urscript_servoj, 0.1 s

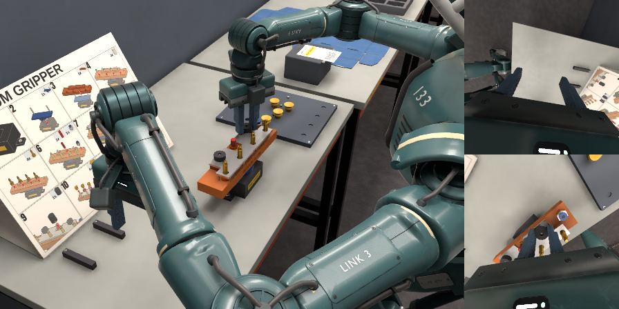R joints 88 22 -82 92 -92 97 -80, 468 -58 100, 0 0 -100, -51 -86 0, 24. L joints 89 67 -71 102 92 -108 -56, 435 362 171, 1 2 -100, 100 -2 1, 76. Torso joints 258. Base. Camera 76 758 699, 37 -71 -60, -89 -46 0
servoj([1.5311, 0.3923, -1.4337, 1.6050, -1.6023, 1.6956, -1.3963]) # right
rq_move(200) # right
servoj([1.5522, 1.1701, -1.2323, 1.7775, 1.6118, -1.8858, -0.9811]) # left
rq_move(79) # left
set_torso([0.258])
set_base([0.000, 0.000, 0.0000])

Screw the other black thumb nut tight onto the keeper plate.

servoj([1.5330, 0.3908, -1.4337, 1.6054, -1.5999, 1.6955, -0.8527]) # right
rq_move(213) # right
servoj([1.5556, 1.1703, -1.2343, 1.7766, 1.6134, -1.8865, -0.9817]) # left
set_torso([0.257])
